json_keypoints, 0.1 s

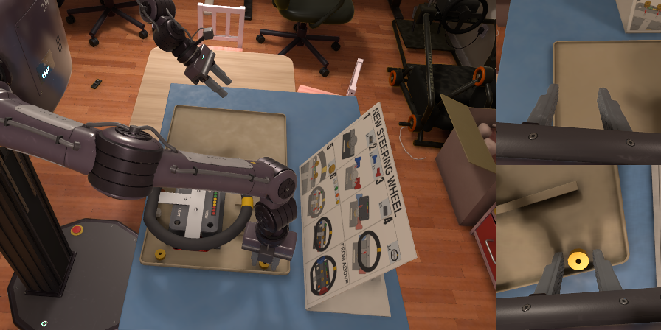R 611 -225 21, 0 0 -100, 98 -19 0, 35. L 478 263 133, 74 -11 -66, -14 -99 0, 48. Base. Camera 520 -713 919, 3 66 -75, 100 4 8
{"right": {"points": [611.0, -225.0, 140.9, 583.7, -220.2, 20.9, 638.0, -230.5, 20.9]}, "left": {"points": [389.0, 276.4, 211.9, 473.4, 229.6, 132.9, 483.1, 296.7, 132.6]}, "base": [0.0, 0.0, 0.000]}

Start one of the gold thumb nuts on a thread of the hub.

{"right": {"points": [610.9, -225.2, 141.0, 600.9, -223.6, 21.0, 620.8, -227.4, 21.1]}, "left": {"points": [389.2, 276.4, 211.8, 473.5, 229.6, 132.8, 483.2, 296.7, 132.5]}, "base": [-0.1, 0.0, 0.000]}
